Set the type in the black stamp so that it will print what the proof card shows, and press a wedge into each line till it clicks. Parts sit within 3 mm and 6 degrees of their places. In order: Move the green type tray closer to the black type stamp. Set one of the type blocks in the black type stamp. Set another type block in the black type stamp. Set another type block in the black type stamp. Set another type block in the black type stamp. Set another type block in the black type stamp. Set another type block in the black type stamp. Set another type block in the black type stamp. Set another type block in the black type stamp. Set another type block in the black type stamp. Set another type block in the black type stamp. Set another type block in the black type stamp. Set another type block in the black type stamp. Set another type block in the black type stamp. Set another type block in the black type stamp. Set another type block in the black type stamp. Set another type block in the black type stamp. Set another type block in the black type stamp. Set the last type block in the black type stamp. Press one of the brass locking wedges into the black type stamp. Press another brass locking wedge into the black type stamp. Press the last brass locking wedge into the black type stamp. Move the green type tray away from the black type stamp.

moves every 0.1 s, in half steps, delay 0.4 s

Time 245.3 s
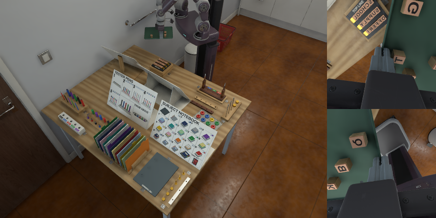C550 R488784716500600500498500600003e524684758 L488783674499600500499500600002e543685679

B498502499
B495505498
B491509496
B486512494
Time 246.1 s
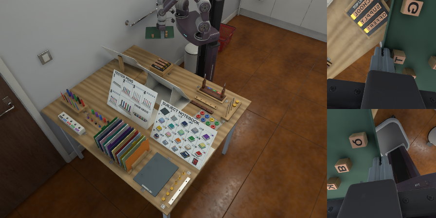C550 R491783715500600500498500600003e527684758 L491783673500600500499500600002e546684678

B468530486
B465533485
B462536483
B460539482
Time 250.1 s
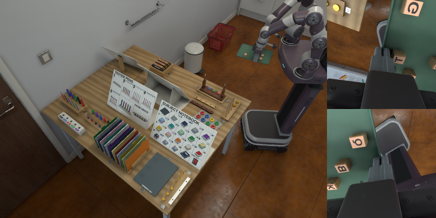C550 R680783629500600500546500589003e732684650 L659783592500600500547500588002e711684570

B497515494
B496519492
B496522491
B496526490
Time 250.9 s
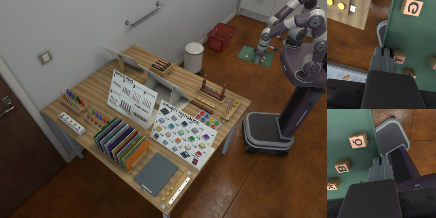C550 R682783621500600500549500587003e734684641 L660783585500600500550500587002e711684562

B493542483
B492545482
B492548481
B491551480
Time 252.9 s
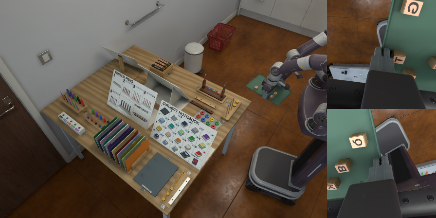C550 R683783530500600500573500568003e739684532 L652783502500600500574500568002e692684463

B487580469
B488579469
B488579469
B487580469
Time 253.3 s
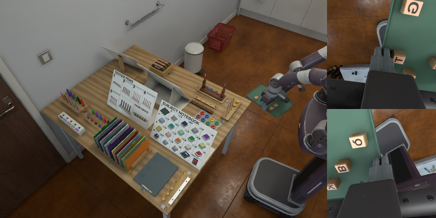C550 R679783504500600500579500561003e734684501 L645783479500600500579500561002e682684437

B487579469
B487578469
B488578469
B488577469
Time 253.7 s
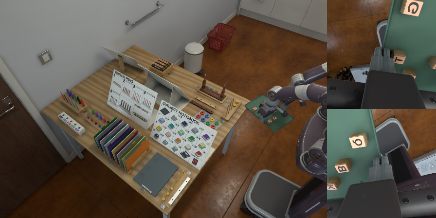C550 R670783474500600500585500553003e726684470 L634783453500600500585500553002e668684411

B488576470
B488575471
B488574471
B488572471
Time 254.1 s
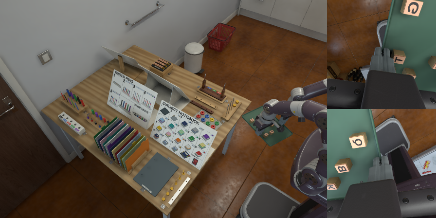C550 R661783449500600500589500545003e716684439 L622783431500600500589500545002e653684386

B488571472
B489569473
B489567473
B490565474
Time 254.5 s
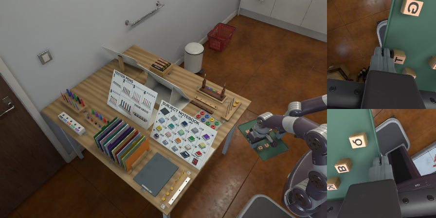C550 R650783429500600500592500539003e703684412 L611783414500600500593500538002e636684364

B490564475
B490560476
B490558477
B490556478
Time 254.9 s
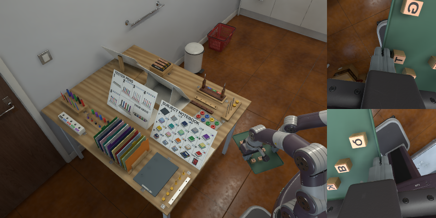C550 R637783406500600500595500530003e690684387 L596783395500600500596500529002e619684345

B491553479
B492550480
B492547481
B492545482
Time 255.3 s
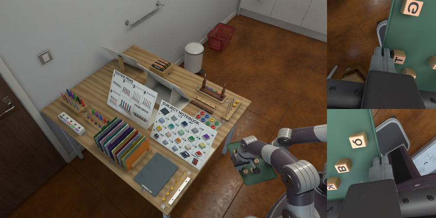C550 R626783391500600500597500524003e676684366 L585783382500600500597500524002e602684329

B493542484
B493538485
B494535486
B494532487
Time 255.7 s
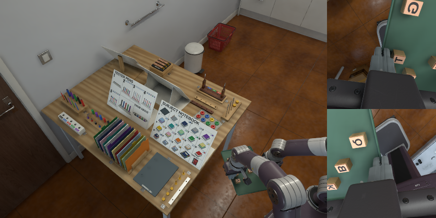C550 R615783378500600500598500518003e664684350 L574783371500600500598500518002e588684317

B495528489
B496525490
B496522492
B497518493
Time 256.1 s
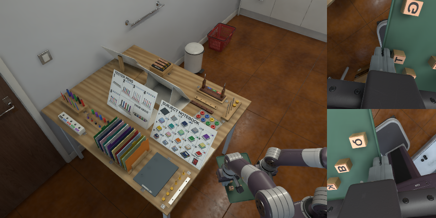C550 R606783366500600500599500514003e653684337 L564783362500600500599500513002e576684308

B497514494
B498510496
B499507498
hold
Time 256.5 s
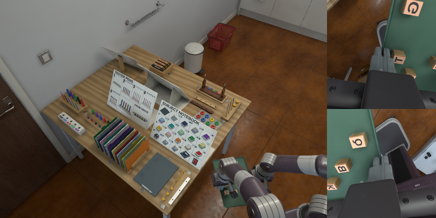C550 R600783361500600500599500511003e646684330 L558783358500600500599500510002e568684302

hold
hold
hold
hold
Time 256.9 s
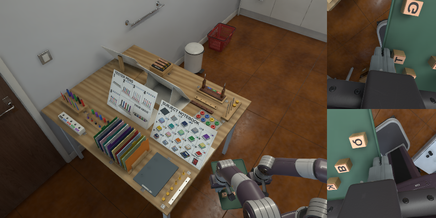C550 R597783358500600500600500510003e643684326 L555783355500600500600500509002e565684300

hold
R501498498500500500500 L501498498500500500500
B500502499
B500506495
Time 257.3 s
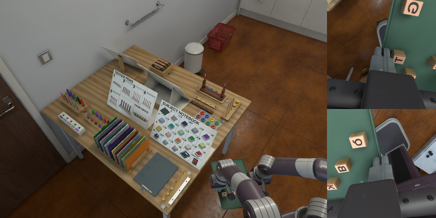C550 R598783358500600500600500510003e643684326 L555783356500600500600500509002e565684300

B500513490
B500519485
B501526481
B501532476
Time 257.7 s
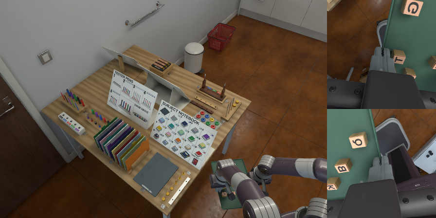C550 R598783358500600500600500509003e643684326 L555783356500600500600500509002e564684300

B501537471
B502542467
L499498497 B502548463
B502553460
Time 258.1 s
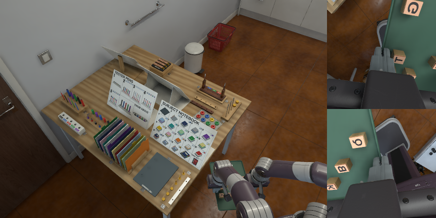C550 R593783355500600500600500505003e638684322 L551783354500600500600500504002e559684299

B503557456
B503561453
B503565450
B504568448
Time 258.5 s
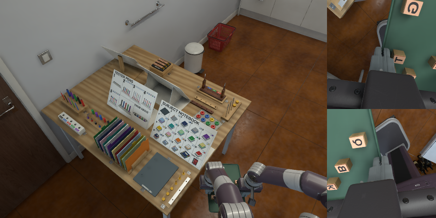C550 R584783350500600500600500495003e626684312 L542783353500600500600500494002e545684297

B505571446
B504572444
B504575442
R498498499 B505576442
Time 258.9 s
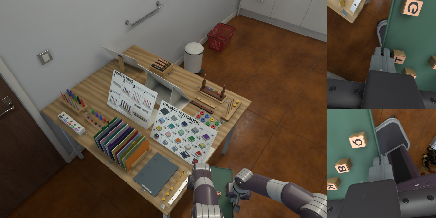C550 R570783343500600500598500481003e607684301 L528783352500600500598500481002e524684296

B505577441
B505577440
B505576441
B505577441
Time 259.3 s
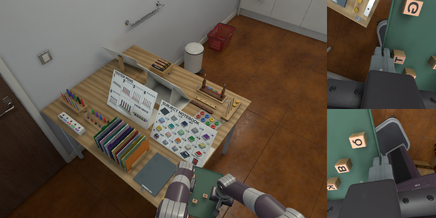C550 R551783338500600500594500465003e582684291 L512783354500600500594500465002e500684300

B504574443
B504572445
B504570446
B504567448
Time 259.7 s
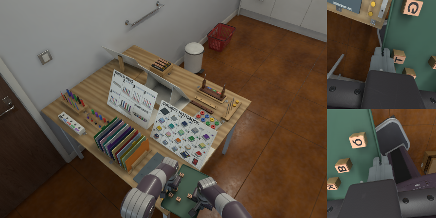C550 R534783336500600500588500452003e553684284 L498783358500600500587500451002e474684307

B504564450
B503561453
B502556457
B502551461
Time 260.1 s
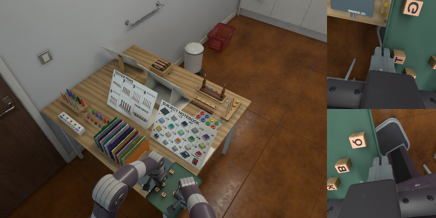C550 R514783338500600500577500437003e526684283 L482783365500600500577500436002e452684318

B502547464
B502542468
B501536472
B501530477
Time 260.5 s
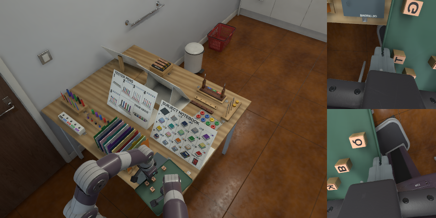C550 R499783341500600500568500427003e504684285 L471783373500600500568500427002e435684330

B501524481
B501518486
B500512491
B500506496
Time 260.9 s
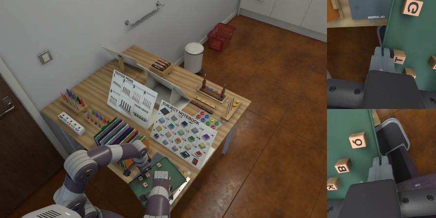C550 R489783345500600500561500421003e488684289 L464783379500600500561500421002e424684340

hold
hold
hold
hold
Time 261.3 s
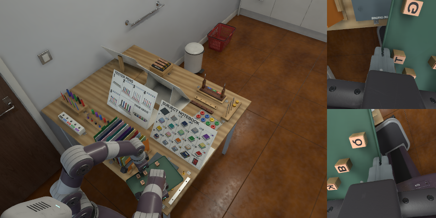C550 R486783346500600500559500419003e481684291 L462783381500600500558500419002e419684345

hold
hold
B501502500
B502506500
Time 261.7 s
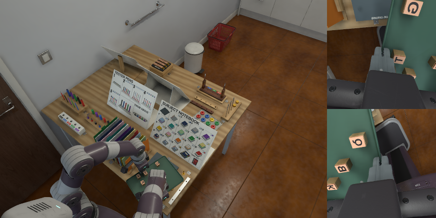C550 R486783346500600500558500419003e481684291 L462783381500600500558500419002e419684345

B504511500
B506517500
B509523500
B511528500
